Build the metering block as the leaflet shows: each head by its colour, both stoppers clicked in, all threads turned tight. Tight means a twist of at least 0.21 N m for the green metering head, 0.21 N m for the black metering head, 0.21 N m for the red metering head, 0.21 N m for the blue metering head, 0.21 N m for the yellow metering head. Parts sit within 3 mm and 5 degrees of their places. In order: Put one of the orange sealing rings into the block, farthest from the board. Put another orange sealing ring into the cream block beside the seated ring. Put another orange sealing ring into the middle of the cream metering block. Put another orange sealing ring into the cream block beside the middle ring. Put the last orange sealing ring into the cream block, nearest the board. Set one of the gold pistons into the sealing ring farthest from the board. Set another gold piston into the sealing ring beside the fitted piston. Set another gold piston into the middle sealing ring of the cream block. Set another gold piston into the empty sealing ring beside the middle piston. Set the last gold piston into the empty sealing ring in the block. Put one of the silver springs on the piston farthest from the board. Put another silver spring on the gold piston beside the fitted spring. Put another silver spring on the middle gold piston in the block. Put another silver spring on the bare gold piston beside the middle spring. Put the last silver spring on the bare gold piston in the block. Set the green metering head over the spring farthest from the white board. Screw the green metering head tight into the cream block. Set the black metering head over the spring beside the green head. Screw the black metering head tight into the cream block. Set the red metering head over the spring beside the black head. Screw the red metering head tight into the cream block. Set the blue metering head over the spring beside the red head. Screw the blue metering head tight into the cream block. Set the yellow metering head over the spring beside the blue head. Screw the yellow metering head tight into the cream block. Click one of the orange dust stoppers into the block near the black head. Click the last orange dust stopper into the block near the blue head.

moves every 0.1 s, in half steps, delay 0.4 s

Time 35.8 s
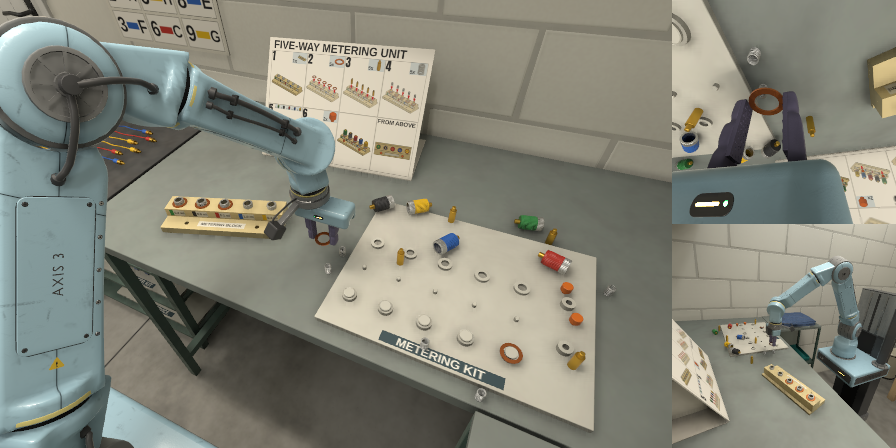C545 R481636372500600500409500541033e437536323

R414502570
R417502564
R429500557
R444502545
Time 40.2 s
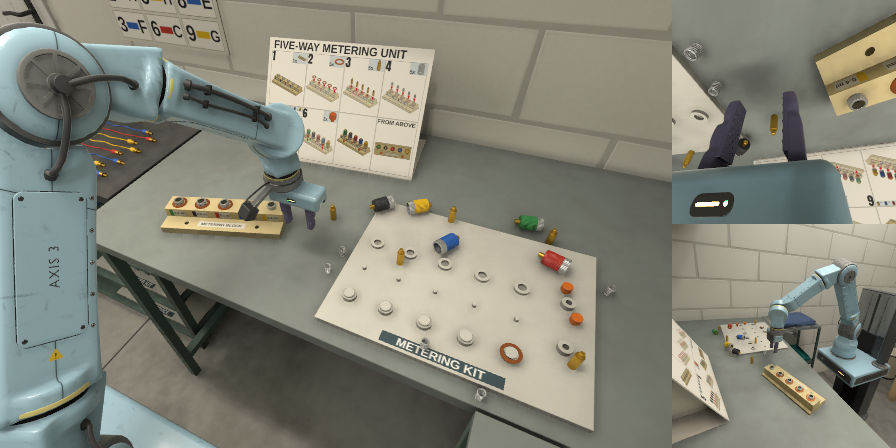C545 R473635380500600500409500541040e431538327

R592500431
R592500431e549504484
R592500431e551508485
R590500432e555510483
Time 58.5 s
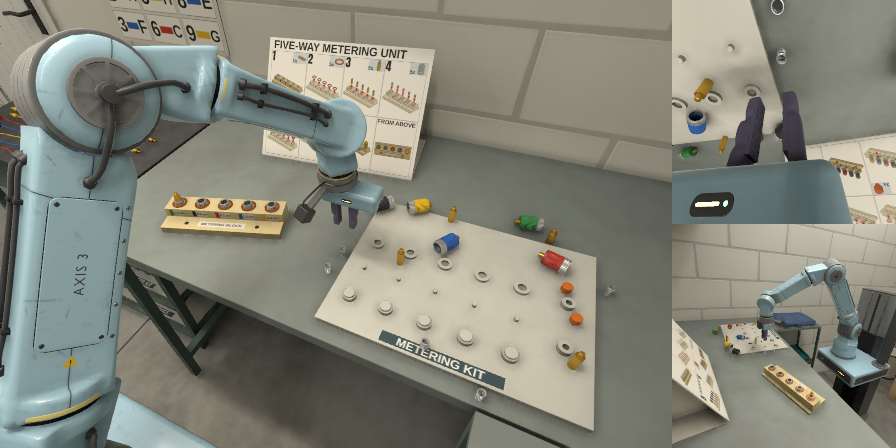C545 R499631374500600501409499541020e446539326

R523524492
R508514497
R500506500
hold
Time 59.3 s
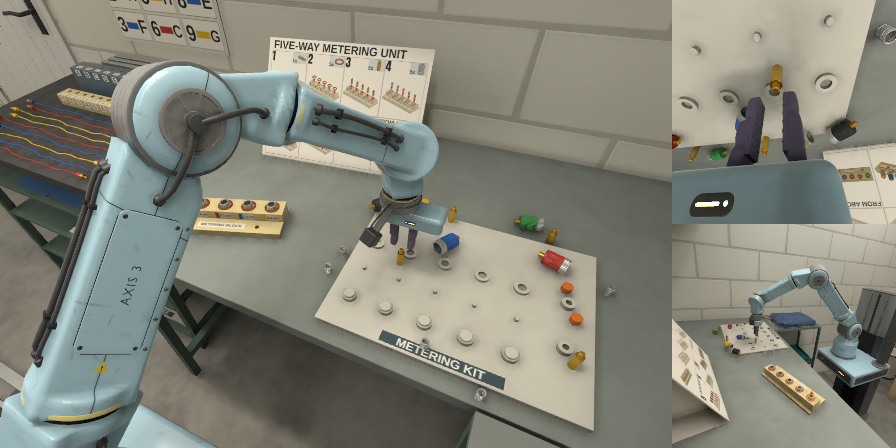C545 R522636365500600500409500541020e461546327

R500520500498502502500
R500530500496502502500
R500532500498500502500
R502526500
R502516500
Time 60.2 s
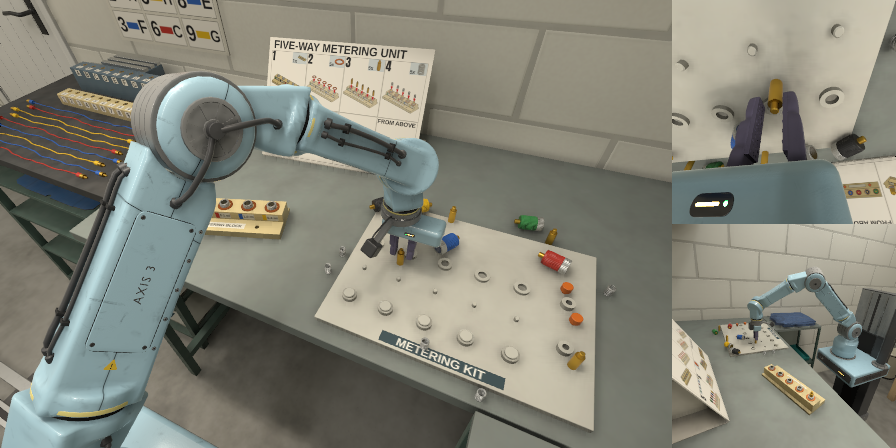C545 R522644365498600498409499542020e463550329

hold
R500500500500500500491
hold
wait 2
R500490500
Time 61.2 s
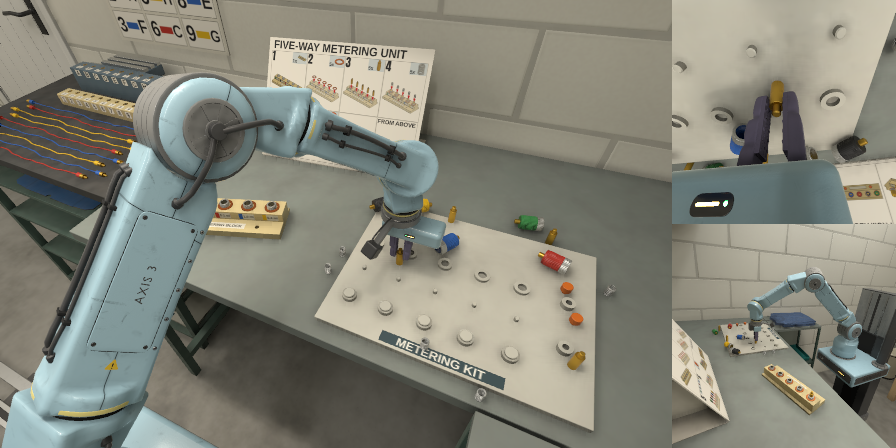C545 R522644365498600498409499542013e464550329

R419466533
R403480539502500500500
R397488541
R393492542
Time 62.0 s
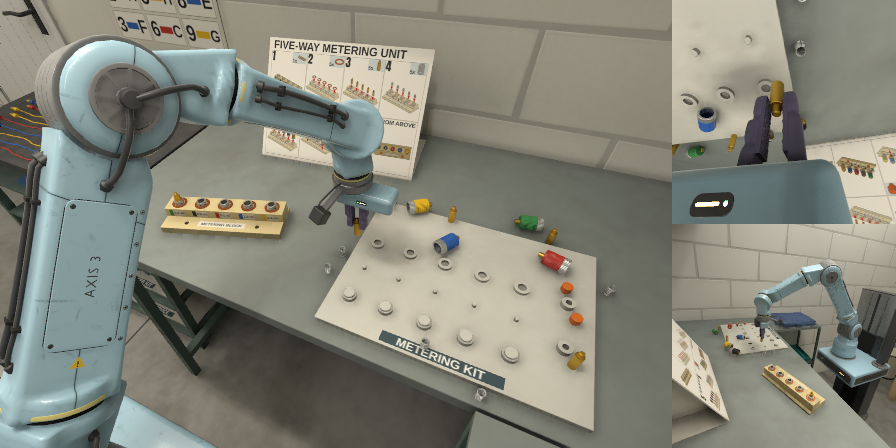C545 R499631374499600500409499542013e446540326

R393500544
R395502544
R395500542
R393500542
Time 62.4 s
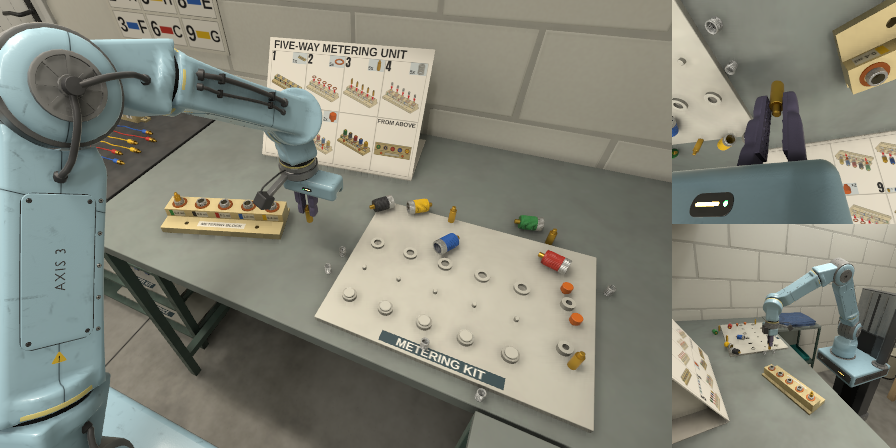C545 R475630383500600500409500542013e432538327

R392500544
R393502542
R399502539e447520513
R409502536e451522512
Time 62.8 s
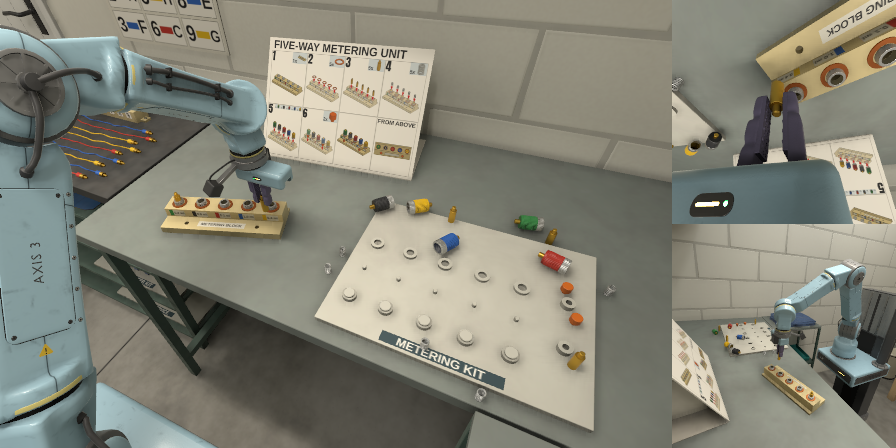C545 R452630392500600500409500542013e421538328

R424502531
R444504523
R463512515
R481514508
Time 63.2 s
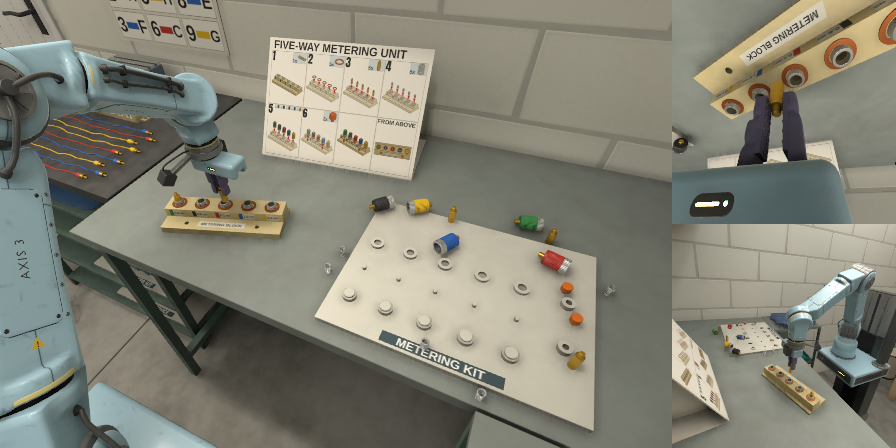C545 R431630400500600500409500542013e409542331

R494510503
hold
hold
hold
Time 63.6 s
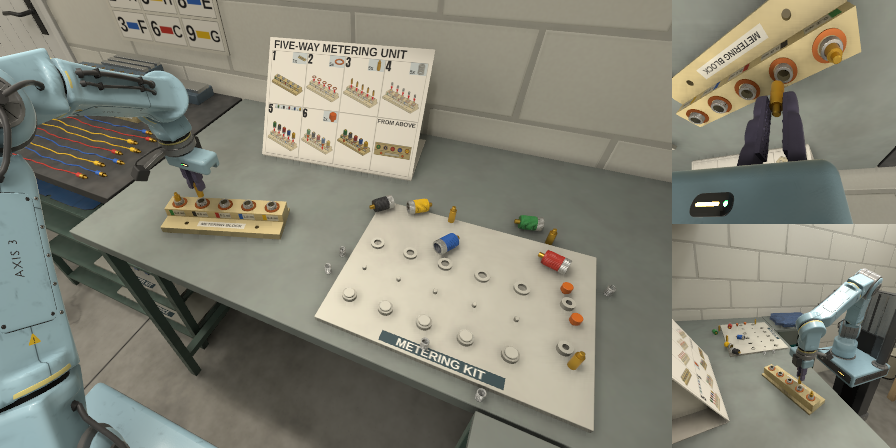C545 R415631406500600500409500542013e403546333

R502506500500500502500
R502510500
R500514500
R498514500
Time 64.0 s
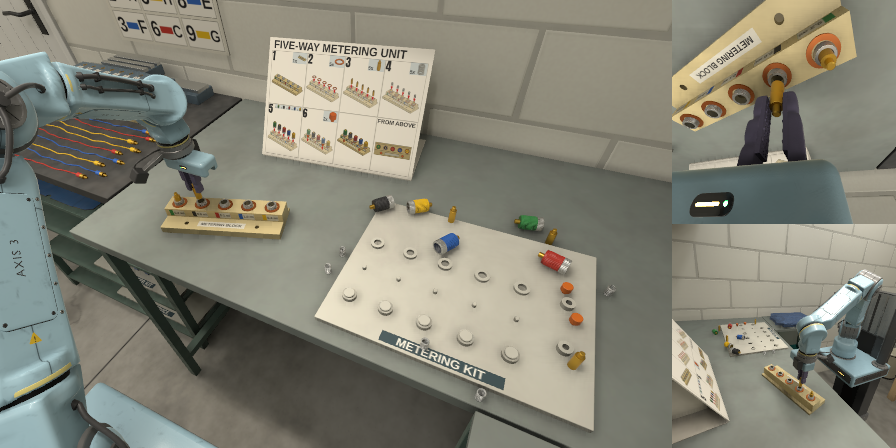C545 R414633407500600500409500542013e402547334

R500516500
R500518500
R500518500
R500516500
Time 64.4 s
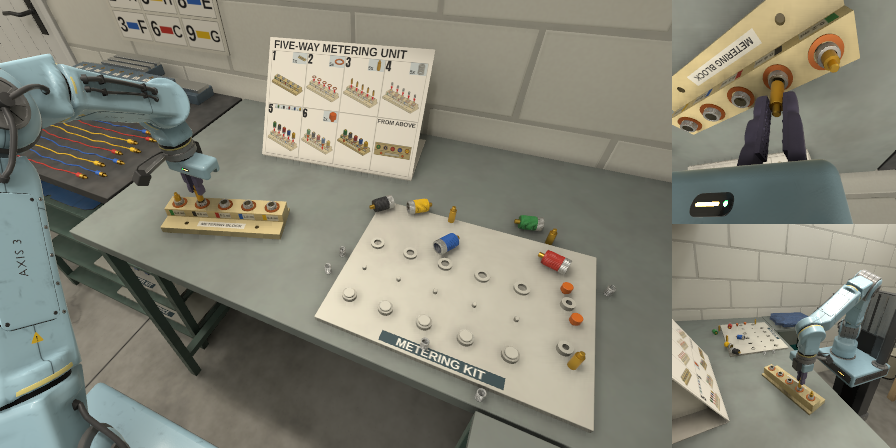C545 R415635407499600500409499542013e403547334

R500512500
hold
R500502500
hold
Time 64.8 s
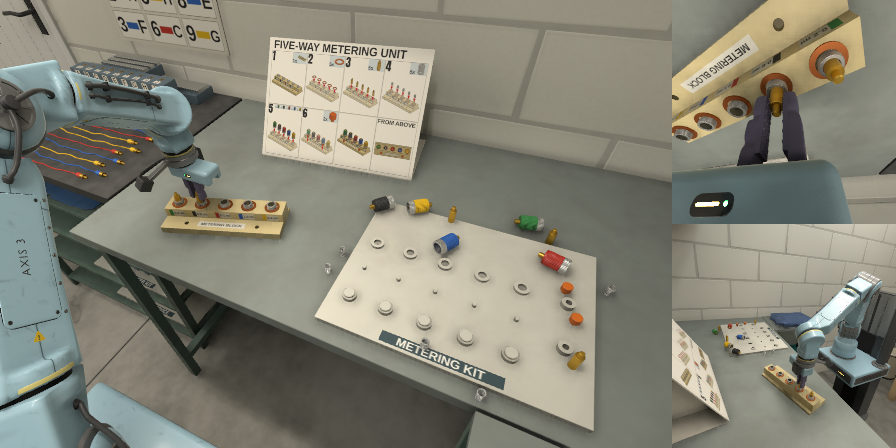C545 R414639407499600500409499542013e403549336

hold
R500500500500500502507
hold
hold
hold
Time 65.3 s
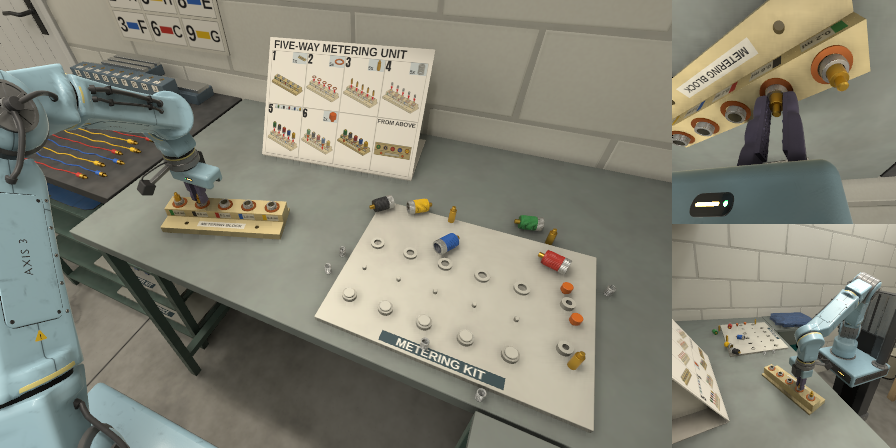C545 R415640407499600500409499542013e402549336

R500498500
R498494500
R498484500
R502470500
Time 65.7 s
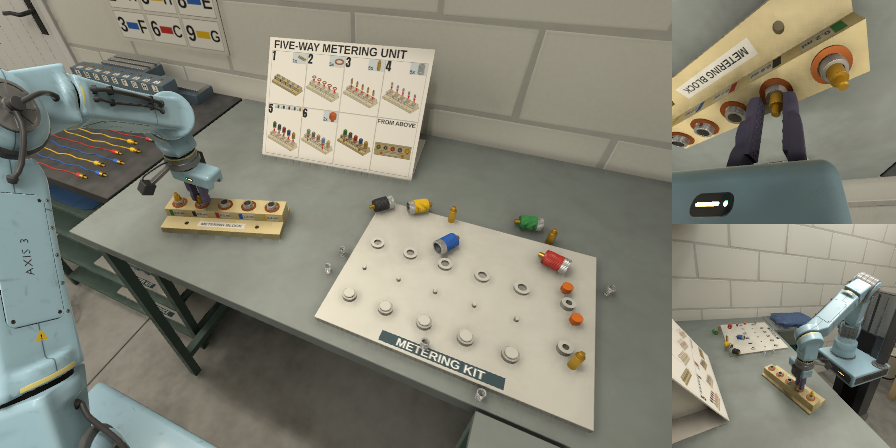C545 R414640407498600500409498542020e403549336

R522464498
R554468493502500498500
R583478490504500498500
R601486489504498498500
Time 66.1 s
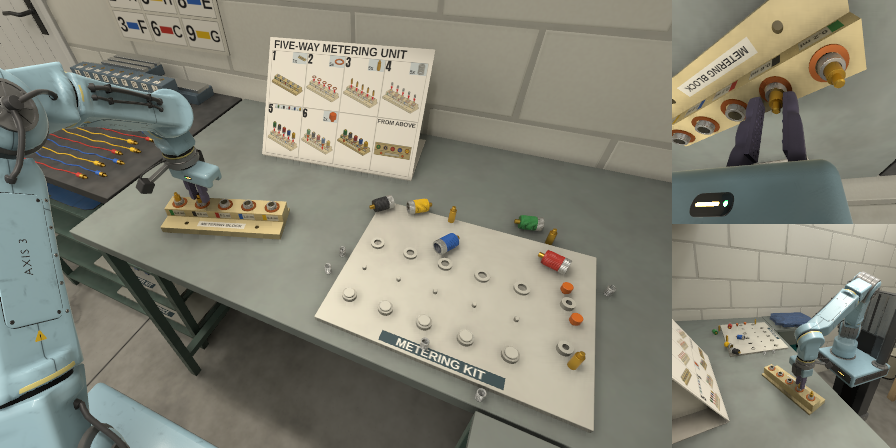C545 R414639407498600500409498542020e403548336

R613490488506500497500e546490498
R617494485506500497500
R615496486504500498500
R619498485504500496500
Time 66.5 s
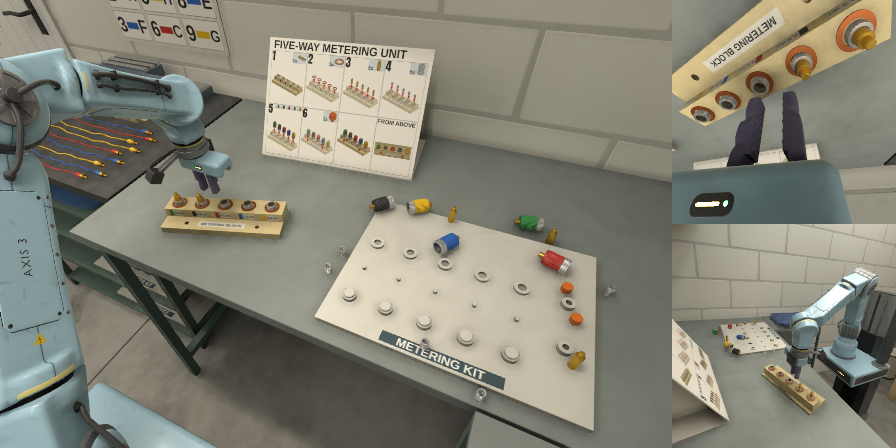C545 R425632406499600501409499541020e408545333

R619498485
R617498485504500498500
R619500487504500498500
R619500487504500498500
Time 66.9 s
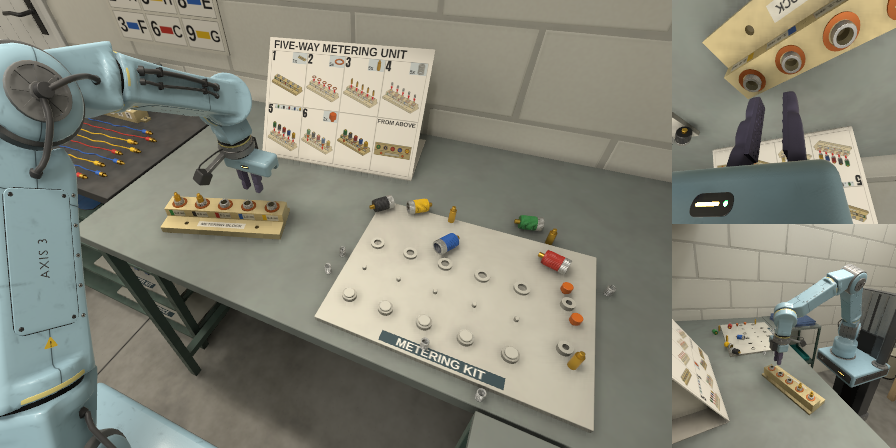C545 R450630403501600505409498541020e420543333

R619500485504500498500
R617498485504502498500
R615500486504502498500
R617502487504500496500e565532506
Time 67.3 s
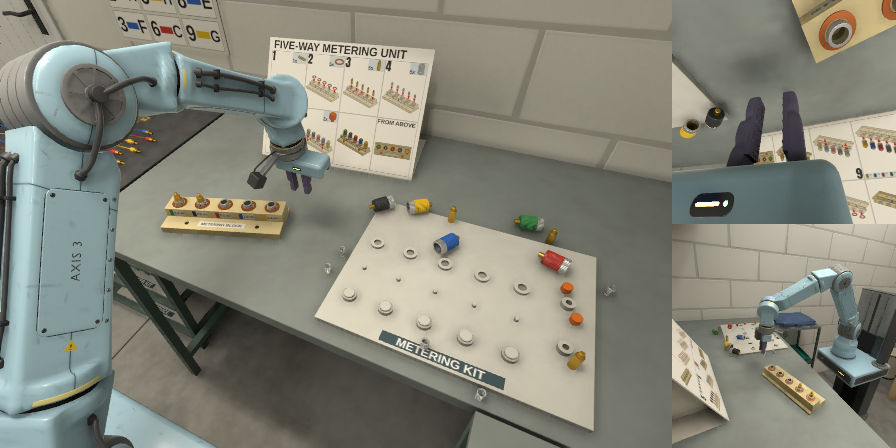C545 R476630400502600508409499541020e434545334

R619502485504500498500e569538506
R617502487504500498500
R617502485504500498500
R615504486504500498500
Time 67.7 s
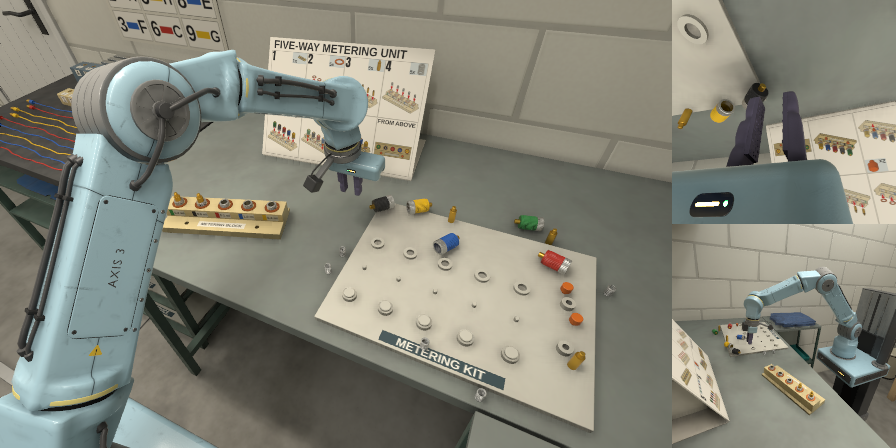C545 R502630398504599510409499541020e449549335

R607506488504500498500
R593508490504500498500
R572514494504500498500
R546522498
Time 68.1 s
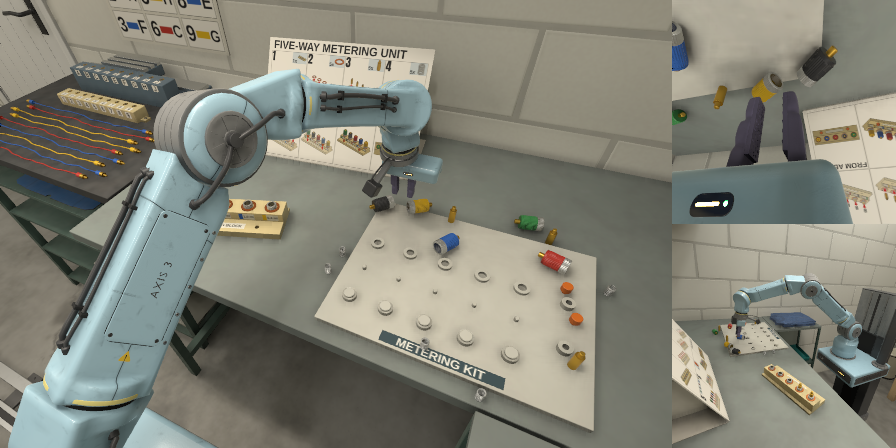C545 R529631395505599513409500541020e466559336

R524524500
R510516501
R502506502
hold
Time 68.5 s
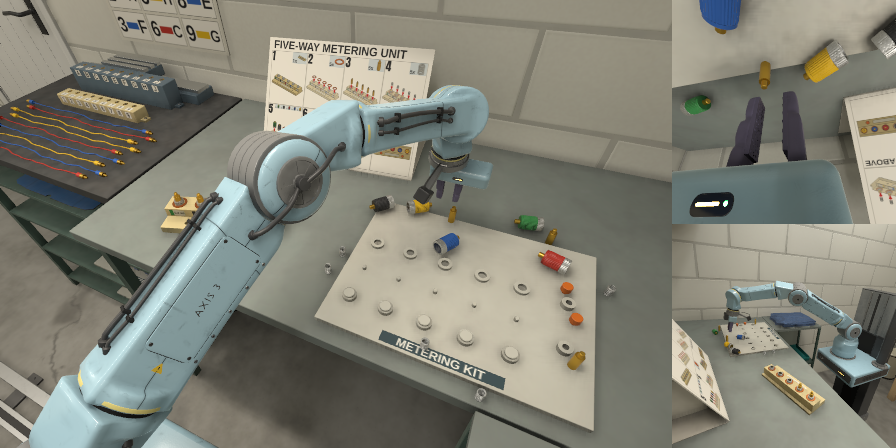C545 R549633393506599515409500541020e482572334

hold
hold
R500514500
R500530502500502498500
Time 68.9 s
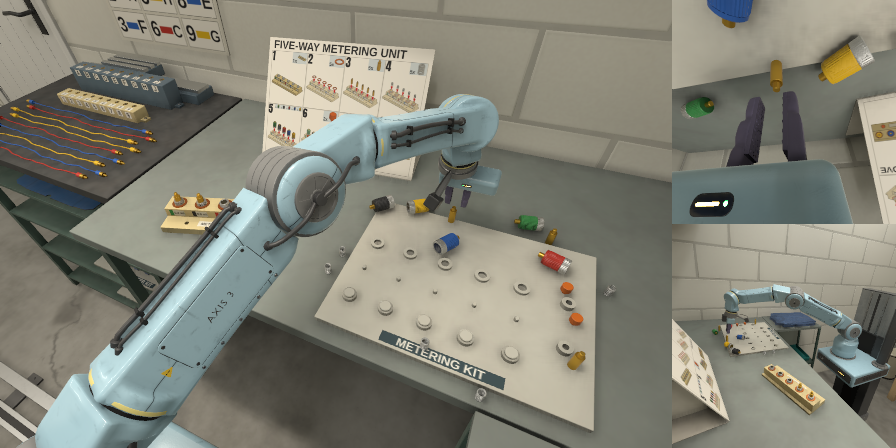C545 R552636393507599516409500541020e485576335

R500536504
R501532506
R502522504
R504512500
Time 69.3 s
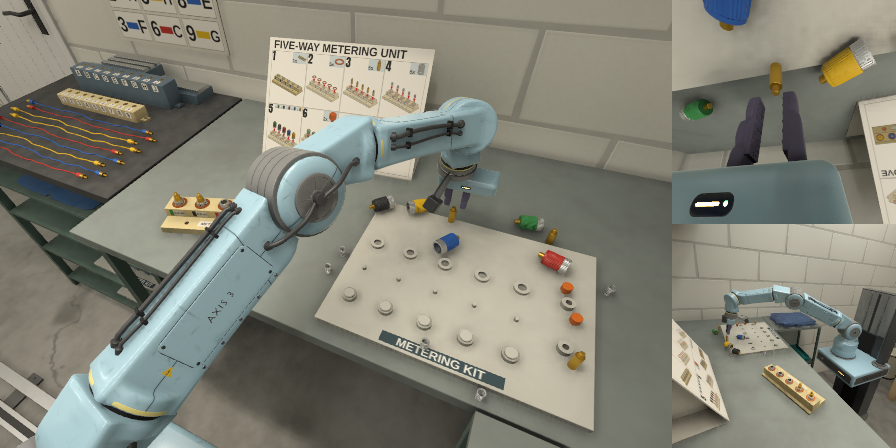C545 R552639393507599516409500541020e485576335

hold
hold
hold
R500500500500500500491
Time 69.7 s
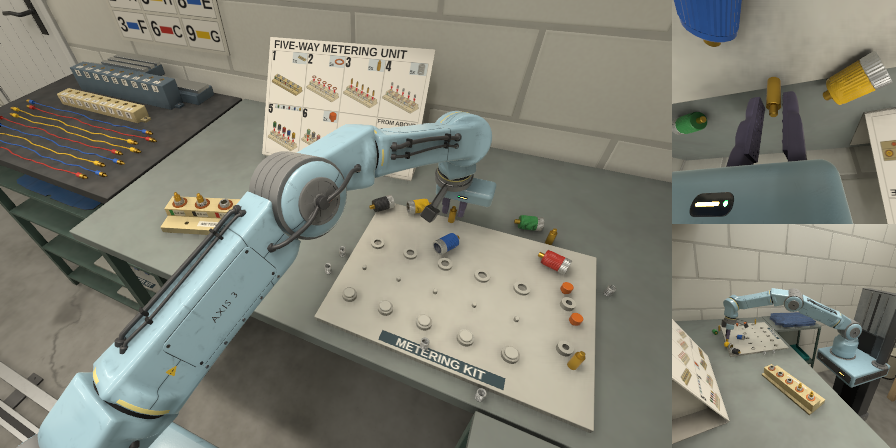C545 R552645394508598516409501542020e485579336

hold
hold
hold
R500490500
R500472500500500500497
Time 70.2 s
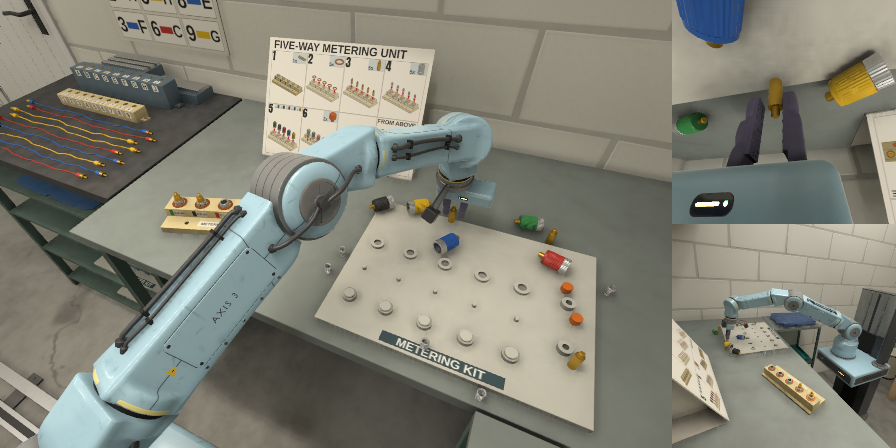C545 R553645394508598516409501542019e485579336

R490456501
R470448505
R442452507
R415466510
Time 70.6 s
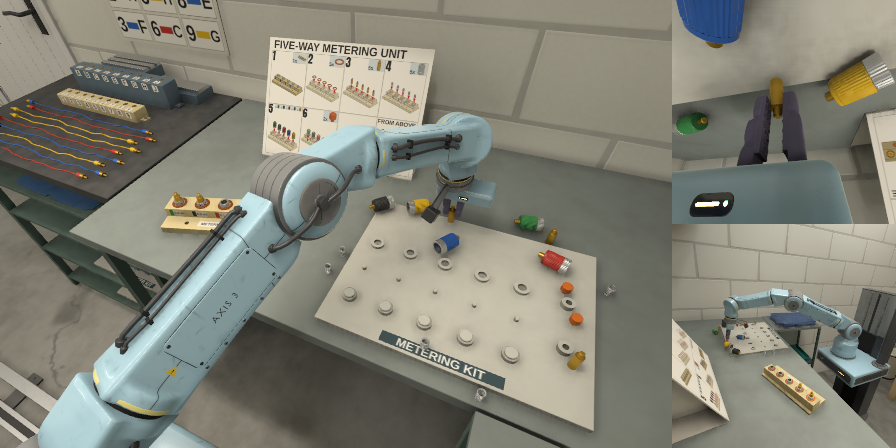C545 R553644394508598516409500542013e485579336

R399480511e416428506
R391488512500500502500e414436504
R389492512
R389494512
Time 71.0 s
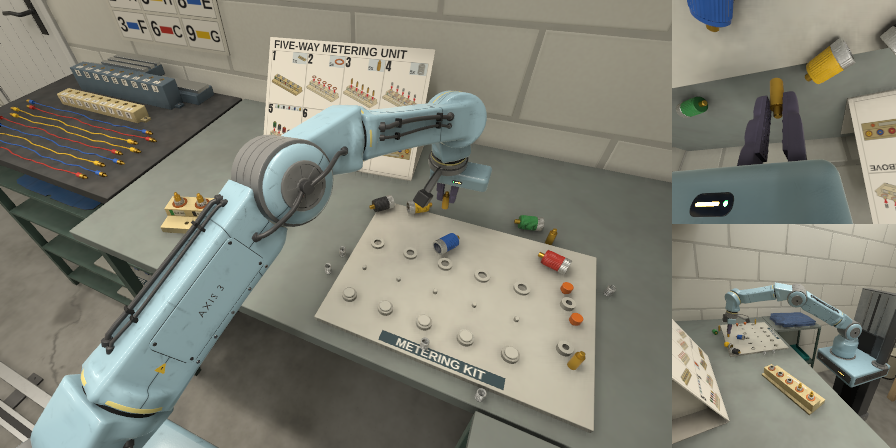C545 R546634394508598516409501542013e480570335

R389496512
R389496512
R387498512
R389498512
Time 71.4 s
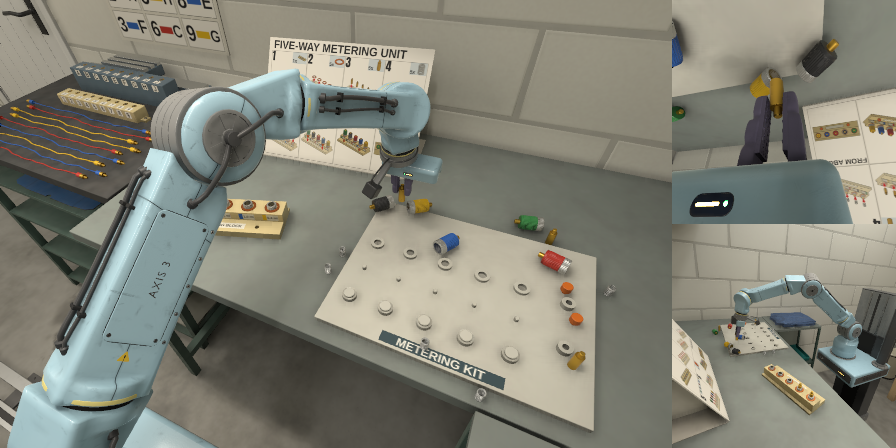C545 R523631397507598516409500542013e461555336

R386498510
R386500510e429480492
R389502512e431484492
R391500512e435486492
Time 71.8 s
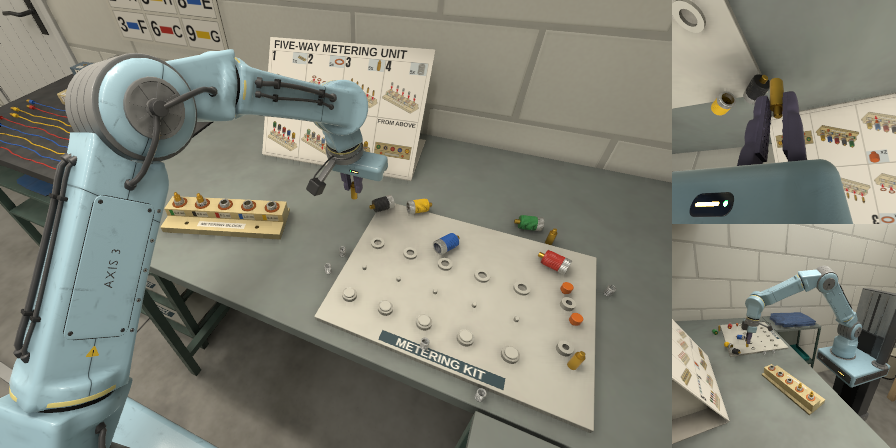C545 R498630399508598516409500542013e445546334

R389500512500498502500e437490490
R387502512
R391502512
R395500512
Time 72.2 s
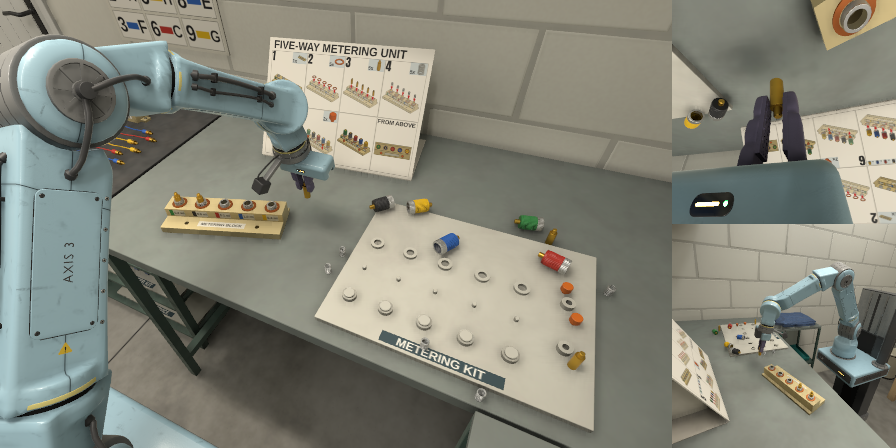C545 R473630401508598516409500542013e430542332

R407502510
R420502507
R440506505
R462510503
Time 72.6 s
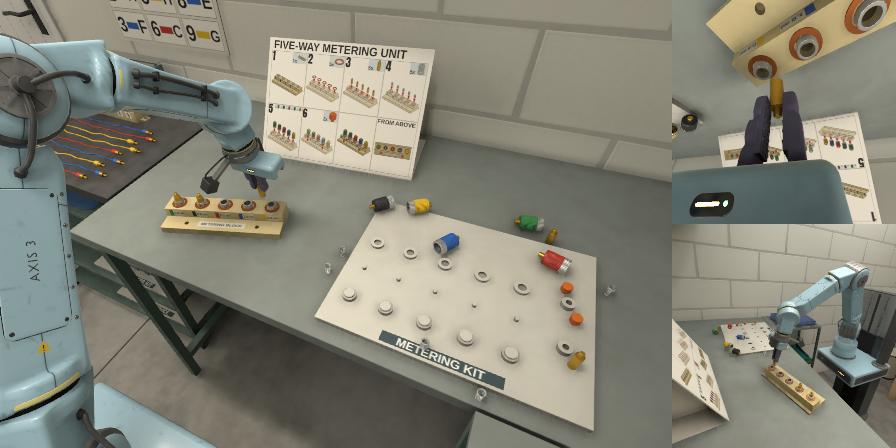C545 R448630403507598516409500541013e416540329

R482512504
R492510501
R498506500
hold
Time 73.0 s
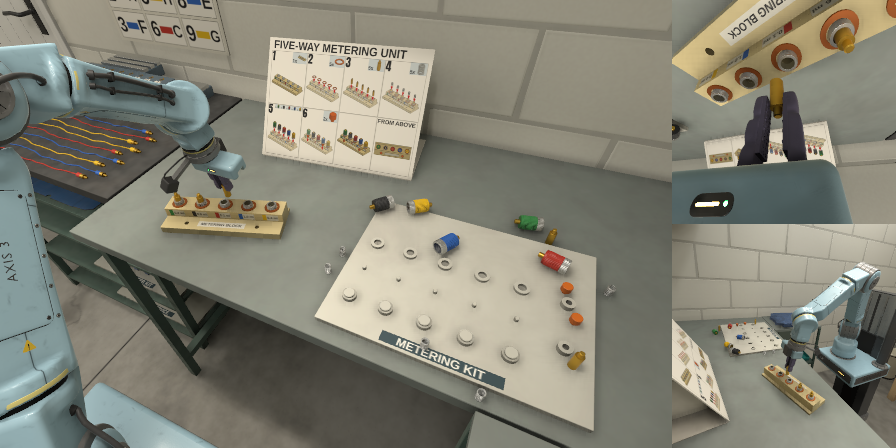C545 R431631405507598516409500541013e407540328

hold
R500504500502500502500
R500510498
R502514498502500502500
